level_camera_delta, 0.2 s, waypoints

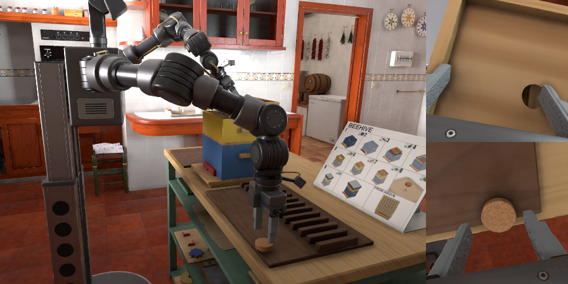R 139 406 724, 0 100 0, 34 0 -94, 62. L 99 129 1388, 56 78 26, 34 7 -94, 106. Base. Camera 470, 0 23 97, 100 -1 0

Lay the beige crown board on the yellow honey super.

R500517498 L499517499500500500504 B500500499
